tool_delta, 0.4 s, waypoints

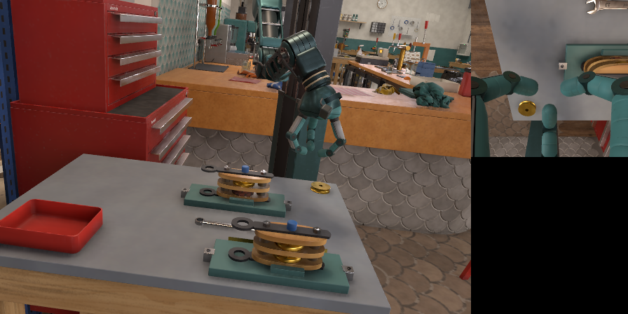R 203 265 838, 0 100 -1, -82 0 57, 30, tips 0 -24 137, 20 11 136, -20 11 136. Base. Camera 1277, 3 33 94, 100 -10 0

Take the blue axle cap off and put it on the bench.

R541656501499500500501t500500500i500500500m500500500 B500500500
